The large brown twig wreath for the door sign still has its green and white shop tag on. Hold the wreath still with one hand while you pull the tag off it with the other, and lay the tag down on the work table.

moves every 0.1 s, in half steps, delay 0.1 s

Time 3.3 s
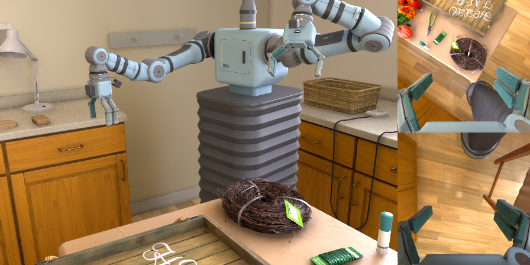C517 R414597602500600500568500427120e455558641 L568549543482590461411502546120e633523563

hold
L498500498
L490498488500498506500
L479498470500494512500
L465500447498490520500
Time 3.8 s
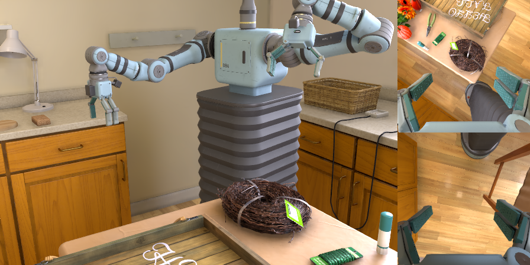C517 R414597602500600500568500427120e455558641 L567549541479590461411499545120e632524563

L453506427500484526500e459570449
L444516411501478532500e443582445
L440532403505470532500e435592451
L438552403509464532500
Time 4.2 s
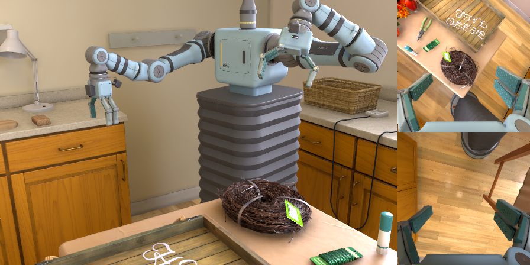C517 R414597602500600500568500427120e455559641 L557552524468585459407480532120e624537553

L436576405516458528500
L437600419520454520500
R500500502 L439624439524452512500
L445640465526454504500
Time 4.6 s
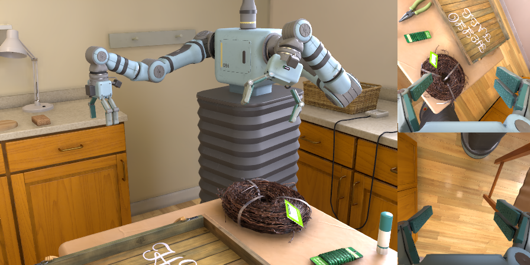C517 R414597602500600500568500427120e456559641 L543571505465586463408461498120e605561546

L450646491528458498500
L456636513526466492500
L464620527522472490500
L471598534518478488500
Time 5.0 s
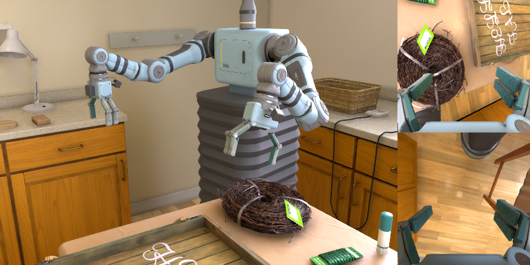C517 R414597602500600500568500427120e456559641 L533602504476594474412468465120e585580551

L479570532512486490500
L488540522506492494500
L496514508
hold
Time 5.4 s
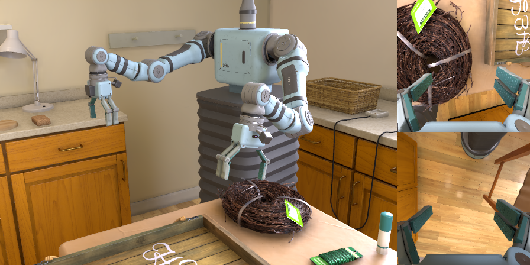C517 R414597602500600500568500427120e456558641 L529614509484597480414476454120e575588557

hold
hold
L502508500506500496492
L502518500512500494500
L502528498518500492500
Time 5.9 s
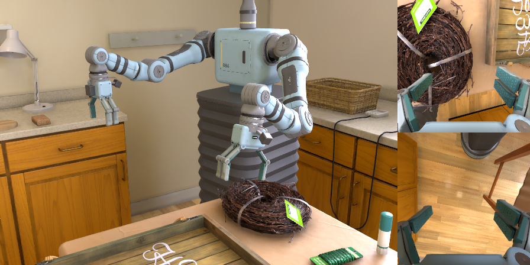C517 R414597602500600500568500427120e455558641 L529615509485597482414478454119e575588557

L502536498522500488500
L502544502522500488500
L500552504520500488500
L500554504514500492500
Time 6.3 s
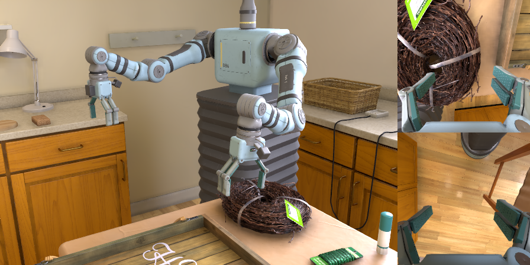C517 R414597602500600500568500427120e455559641 L530623509492600498413492451112e568585556

L500550506508500496500
L500540504
L500530502
L500516502
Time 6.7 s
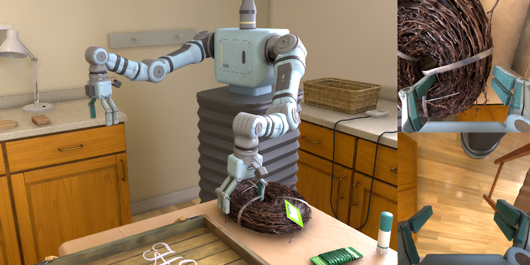C517 R414597602500600500568500427120e455558641 L530635510496600506413500451112e564585556

hold
hold
hold
hold
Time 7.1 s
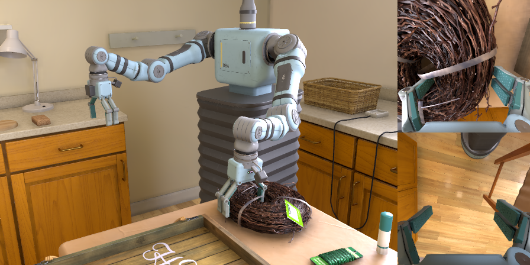C517 R414597602500600500568500427120e455558641 L530636510496600505413499451112e564586557

R504510490494498500490 L500500500500500500460
R510522476486496498500 L502500500500500500460
R519532466480494498500 L500500500500500500460
R523536456474492498500 L500496500500500500460
R531540451468490495500 L500482500496500502490
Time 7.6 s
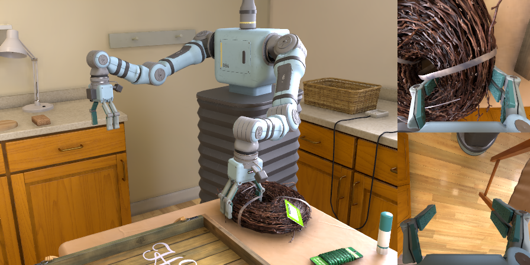C517 R416601597501600491570493429110e457563641 L530636510496600505413499451094e564585557

R535538451466490495500 L498462500492500504490
R539534453464492493500 L490440500490496508490
R543528457464494493500 L478428500488492514490
R545522459464494493500 L454438499494484518490
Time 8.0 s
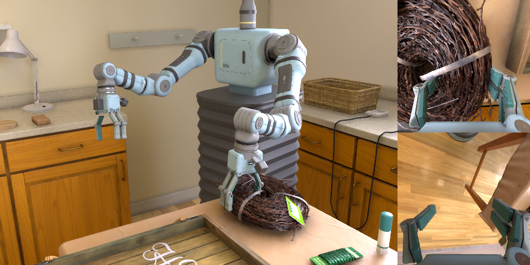C517 R423609586506595469574475438110e461574644 L529629509493600499413493450088e567587557

R547516461464494491500 L430454499502478522490
R549512465464496489500 L416468499506474522490
R549506469464498489500 L412478500510474522500
R552500473462498489500 L408478504512474522500
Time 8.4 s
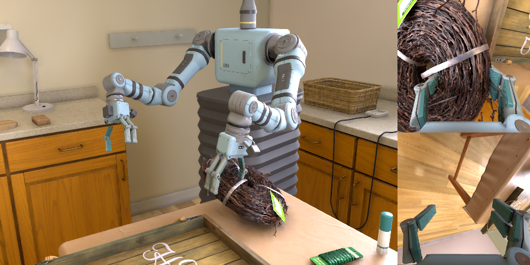C517 R433613578513583446574456449110e467585648 L516619509478598496424480438088e562584556

R552494479464498487500 L410474508512474522500
R552488485464498487500 L410470512512474520500
R554482487464498487500 L408466514514474520500
R552478493466500485500 L406462518516474520500
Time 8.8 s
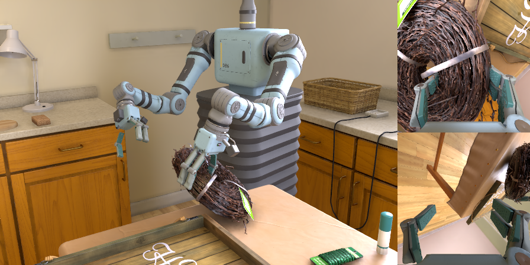C517 R446611572520563425570437466110e476597656 L493614510462593499444477420088e549577557

R550474499466500483500 L406460522516476520500
R548470503466502483500 L406456524518476520500
R544468507468502485500 L412456526518478518500
R540466509470502485500 L421458529516480514500
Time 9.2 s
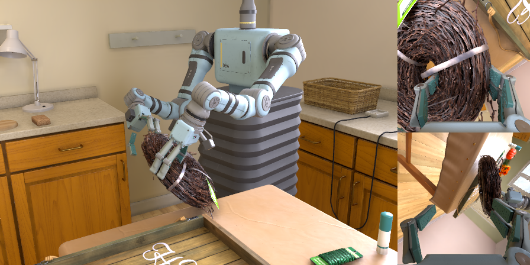C517 R455607572524544413563425479110e483602661 L476607514451587502461480410088e541571558

R534470511474500486500 L433462529514484512500
R528474512480500488500 L448468525514488510500
R520480510486500492500 L462474519510490508500
R512490504492500496500 L480484512
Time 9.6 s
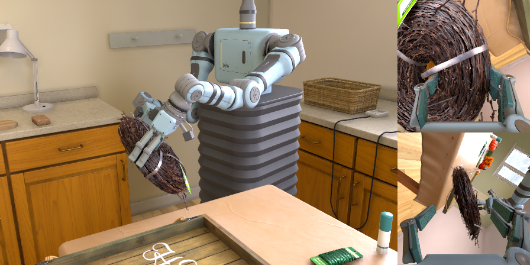C517 R463600574525524406555416494110e490607667 L460599520442581505476489404088e533564561

L494492504502500502500
hold
L502498500
R500498500 L502498502502500500500
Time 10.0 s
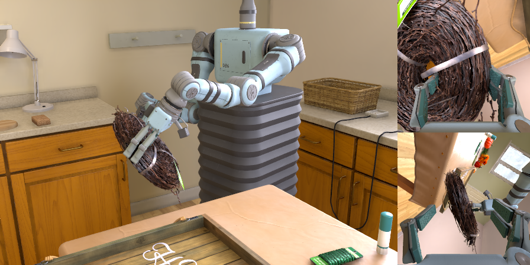C517 R464599574526521406554416496110e490607667 L458598521441581505477489403088e533564561

R498496496500500506500 L498492508504498498500
R496492490502498514500 L494486514504498494500
R494488484504498522500 L492480524504500490500
R492488480506498526500 L489474530506498488500
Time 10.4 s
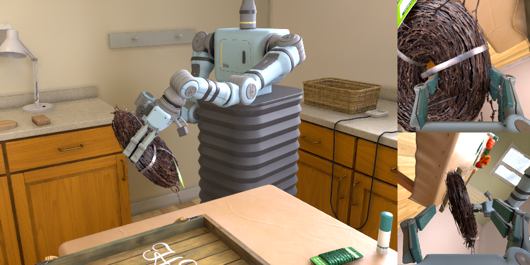C517 R463598573525523406558419496110e490607665 L457597522442582506478491403088e531562561

R492486476506496522500 L487472532508496488500
R494484476506496512500 L487470532510498488500
R496484480506498500500 L489474530508498488500
R500486482504498494500 L492476524506498490500
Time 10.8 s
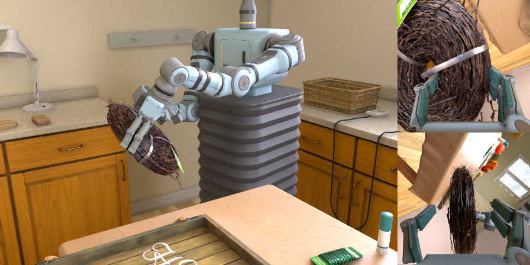C517 R461596568524530408569428494110e488603658 L454592529450586509479498402088e527555563

R502494486 L496486514
R504500488502500498500
R504502492 L502498502502500500500
hold
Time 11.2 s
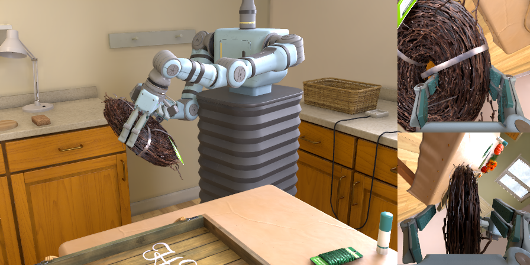C517 R462594564526532409567426493110e487601654 L453589532454588510480501402088e524550565

hold
L502496502
hold
hold
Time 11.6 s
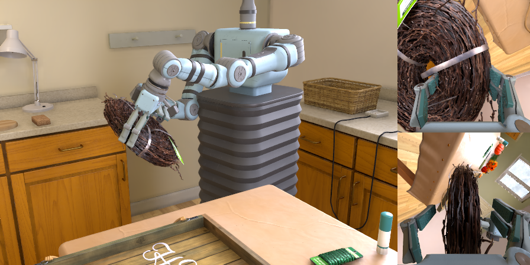C517 R462594563526532409567426493110e487600654 L453589532454588511480501402088e524550564

hold
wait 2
L504496502
hold
L502498504
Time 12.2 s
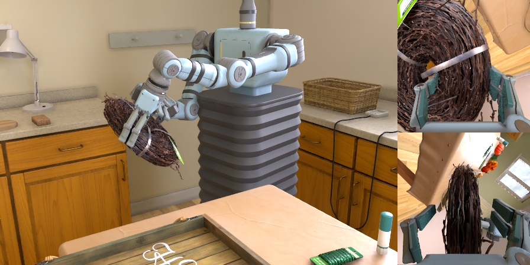C517 R462594564526532409567426493110e487600654 L453589532454588510480501402088e524550564

hold
hold
R502498502500500500460
R502498502500500500460
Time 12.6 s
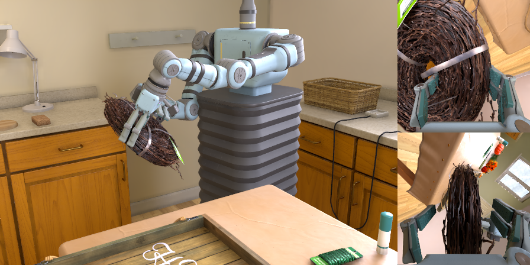C517 R462594564526532409567426493110e487600654 L453589532454588510480501402088e524551565

R502500500500500500460
R500500500500500500460
R500498502500500500460
R500498502500500500460
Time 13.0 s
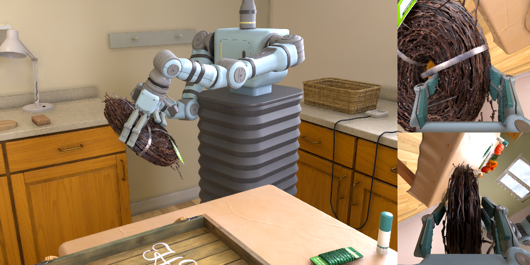C517 R462594564526532409567426493062e487600654 L453589532454588510480501402088e524551565

R502498502498500500490
R502500502498500500490
R502498502498500500490 L502498500
hold
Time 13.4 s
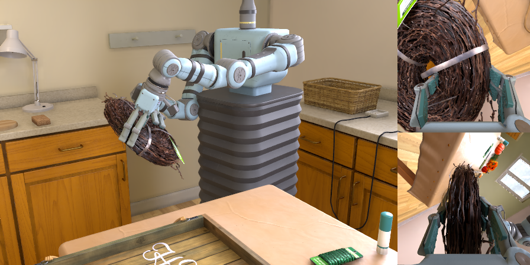C517 R462594564525532409567426493057e487601654 L453589532454588510480501402088e524550565

hold
L502498500502500500500
hold
hold
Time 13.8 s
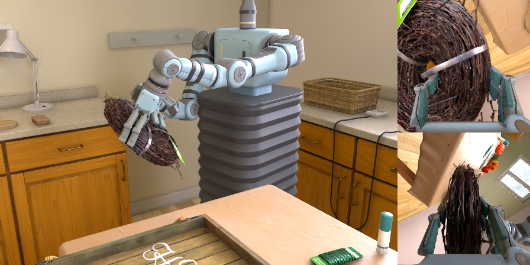C517 R462594563525533409567426492057e487600654 L453589532454588510480501402088e524550565

hold
L502500502500500502516
hold
L502500502502500500500
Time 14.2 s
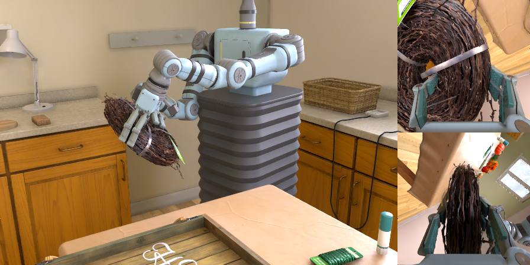C517 R462594564525532409567426493057e487601654 L453589532454588510480500402096e524551565

R500498500
L506490500
L514472498
L528456494
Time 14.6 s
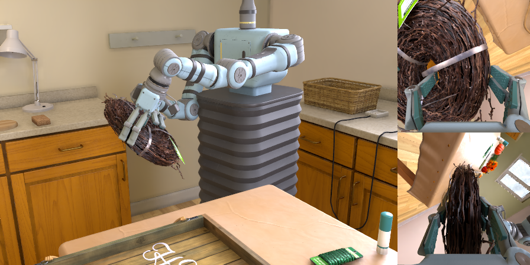C517 R462594564526532409567426493057e487601654 L454587532454588511480501402104e525550564

L540444489500500502500
L548456477496498508500
L551490465490494514500
L555524463486492518500
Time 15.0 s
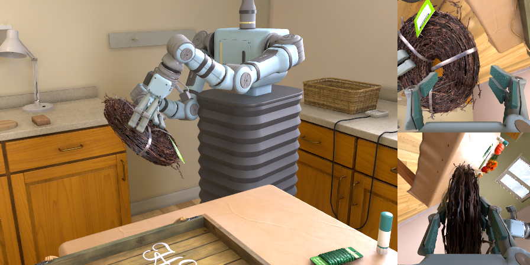C517 R462594564525532409567426493057e487601654 L462578528450586507482497402104e528554562

L559542467482492518500
L564548481478496518500
L566546499476498516500
L568544519474502514500
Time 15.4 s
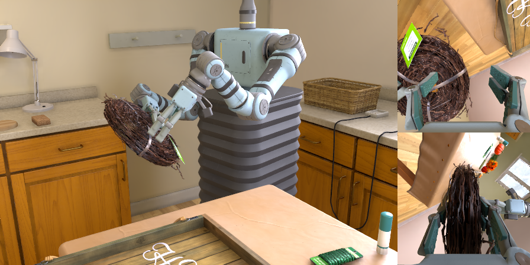C517 R462594563526532409567426493057e487601654 L475586522438578491488480403104e541576561

L565546539472508512500
L563542557472512512500
L559534571474514510500
L551524575480516508500
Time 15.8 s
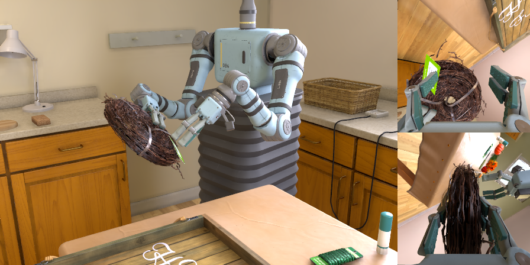C517 R462594564526532409567426493057e487601654 L489595531430568478487458410104e561596568

L543516571484516508500
L535508563488514506500
L525504550492512504500
L515502534496508504500
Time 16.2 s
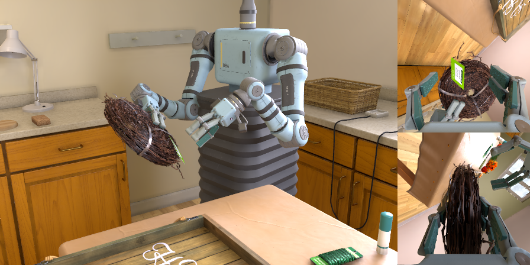C517 R462594564525532409567426493057e487601654 L498597545425561477481446418104e578605578

L506500516498504502500
L502500504
hold
hold
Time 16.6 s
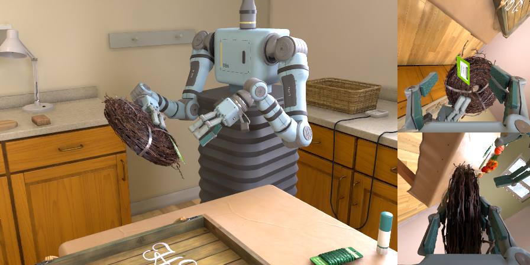C517 R462594564525532409567426493057e487601654 L500597548423560477480444420104e581606580

hold
L488508500500500500460
L476516496500498500460
L466522493498498498460
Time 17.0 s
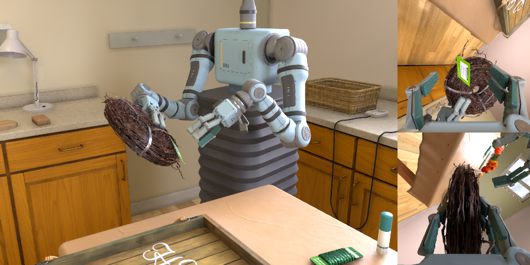C517 R462594564525532409567426493057e487601654 L497599548423560478480444419091e578607582

L460524493498498498463
L462524495
L470520499
L478514500
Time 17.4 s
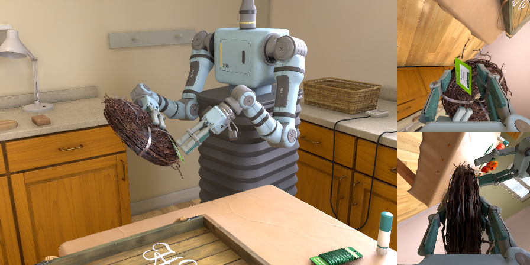C517 R462594564525532409567426493057e487601654 L490604547424561477480444419054e570608587

L484510500
L492504500
hold
hold
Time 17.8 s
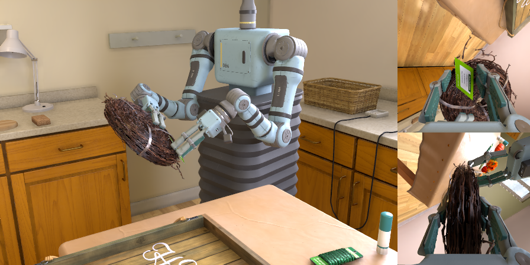C517 R462594564525532409567426493057e487601654 L487606546424561477480444420054e566608590

L498500500500498500460
L498500500500498500460
L498500500500500500460
L500500502500500500460
L500502502500500500462
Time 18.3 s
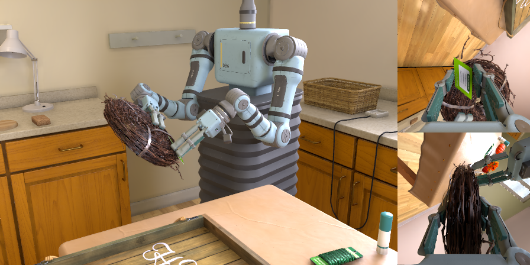C517 R462595564524533409568427491057e487601654 L486606546424561476481444419038e566608591

L500500502
L502498502
L506494502
L510490502
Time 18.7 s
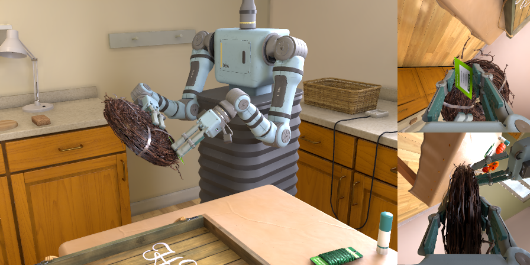C517 R462594564525533409568427492057e487601654 L487606546424561475481444419037e566608591

L512486500
R498500502500500502500 L516482500
L520478500
L524474500
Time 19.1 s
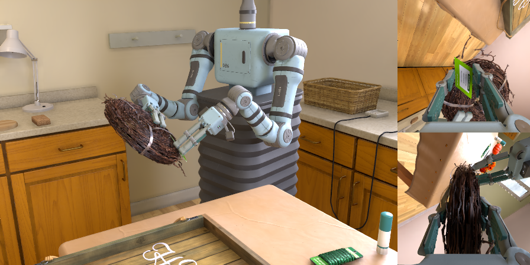C517 R463594563527530409566425495057e487600654 L489604546425561476480444419037e567608589

L524474500
R490508504 L518480498
L512490500
hold
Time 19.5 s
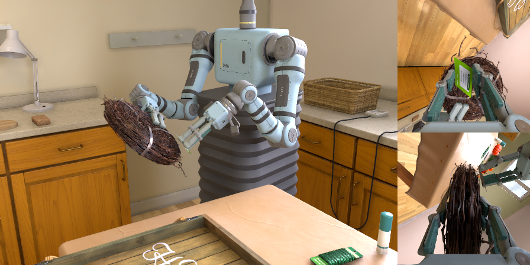C517 R462594564526532409567426493057e487600654 L492599546424561476481444419037e571607584

hold
hold
hold
hold
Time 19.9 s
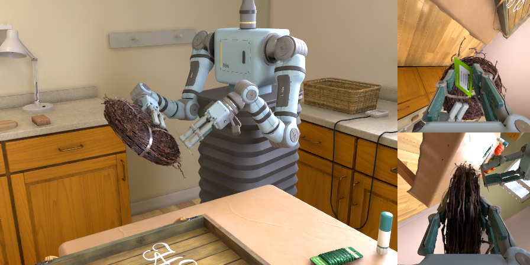C517 R462594564526533409567426493057e487600654 L493599546424561476481444419037e571607584

L498500500
hold
L500498502
hold
hold
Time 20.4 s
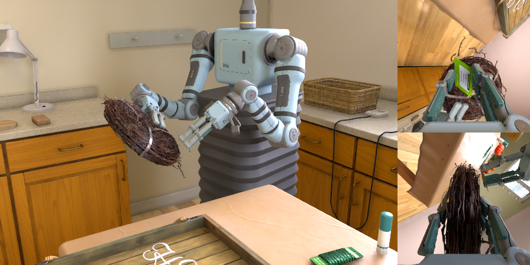C517 R462594564526533409567426493057e487600654 L492599546424561476481444419037e571607584

L504508490496504494500
L510516478490506488500
L515524466486510482500
L521528458484512478500
L527532448484514474500
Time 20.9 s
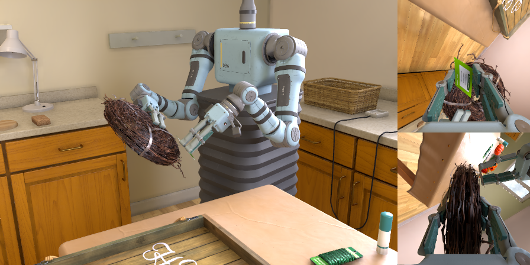C517 R462594564526532409567426493057e487600654 L494603542428565476472441424037e572606581

L533532445482514472500
L539530441482514472500
L545528437483516470500
L549524437485516470500
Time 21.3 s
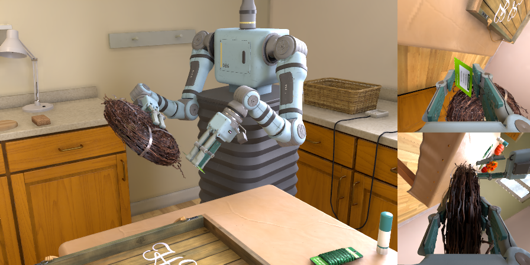C517 R462594564526532409567426493057e487600654 L502611528441577475449441437037e576600570

L555522433485516470500
L563520431487518470500
L571514429489518470500
L579512427489516468500
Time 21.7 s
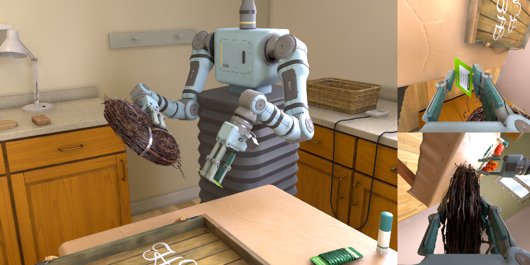C517 R462594564526532409567426493057e487600654 L512615515454585475431448449037e579595564

L583512431491516470500
L585514435492516472500
L589516438494516472500
L593516442496516474500
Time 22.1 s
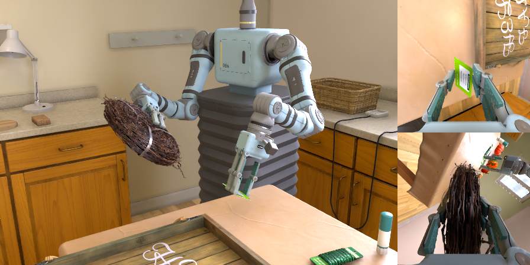C517 R462594564526532409567426493057e487600654 L530618500469592475416462462037e584587556

L593516448498514476500
L599514454498514478500
L601510458498514480500
L603506464500514480500
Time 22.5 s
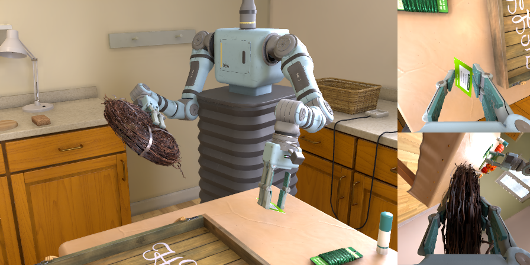C517 R462594564526532409567426493057e487600654 L550622488483596478407477473037e590580552

L607504468502512482500
L608504474504512482500
L602504480504512484500
L590520486504510488500
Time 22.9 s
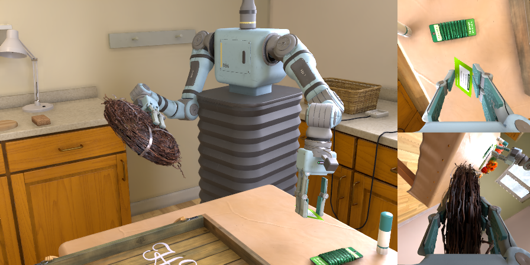C517 R462594564526532409567426493057e487600654 L576623480493598483402490484037e596572548

L570540489502506490500
L542554495
L514554498498502496500
L500542498
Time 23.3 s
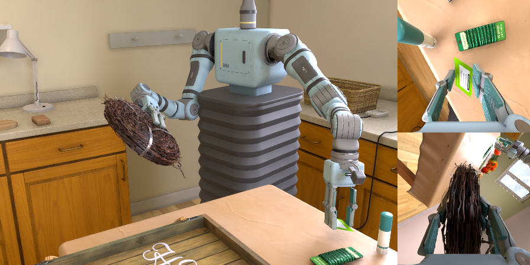C517 R462594564526533409567426493057e487600654 L588631479497599485401495487037e595570547

L498530500
hold
L500504502
hold
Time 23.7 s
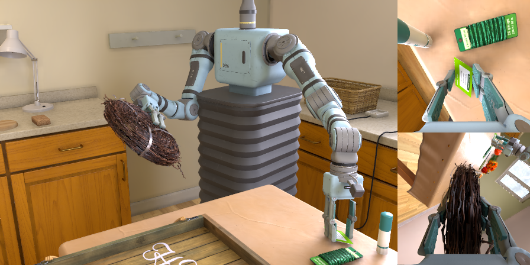C517 R462594564526533409567426493057e487600654 L588638478498599484401496488037e593571547

hold
L500500500500500500540
L500500500500500500540
L500498500500500500540
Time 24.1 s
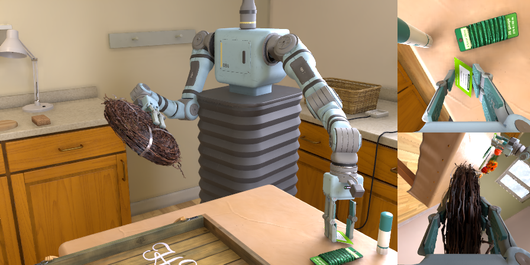C517 R462594564526533409567426493057e487600654 L588638478498599484401496488038e592571547

L500498502500500500540
L500498502500500500540
L500500502500500500525
hold
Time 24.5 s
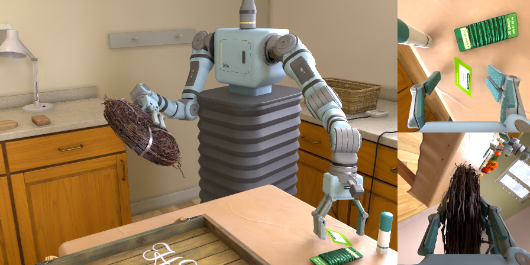C517 R462594564526533409567426493057e487600654 L588638478498599485401496488104e592571547

hold
L500498500
hold
L502496502
